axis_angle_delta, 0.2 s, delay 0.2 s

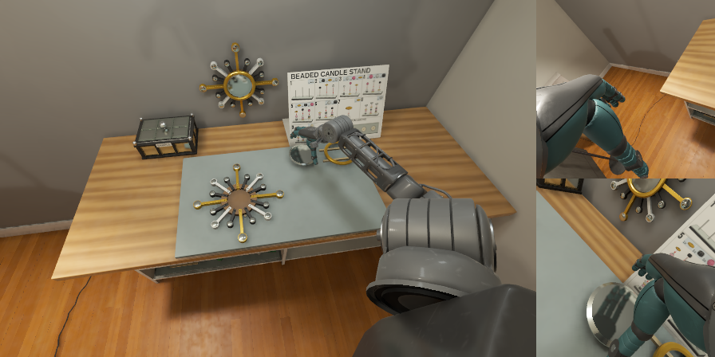R 302 -723 67, 6 1 -100, 79 -62 4, 96, tips 15 -33 110, 21 125 111, 4 125 113, -13 125 110. L 548 119 392, 0 0 -100, -100 0 0, 96, tips 15 12 123, 21 -106 124, 4 -106 125, -13 -107 122. Base. Head -68 54. Camera 188 -68 765, 22 -55 -81, -93 -38 0

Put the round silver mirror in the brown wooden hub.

right position: 0.8 -0.3 -2.6; thumb: 0.0 0.5 0.3; index: 0.0 -0.4 0.2; middle: 0.0 -0.3 0.2; ring: 0.0 -0.2 0.1
left position: 0.0 0.0 0.0
base: 0.0 0.0 0.0
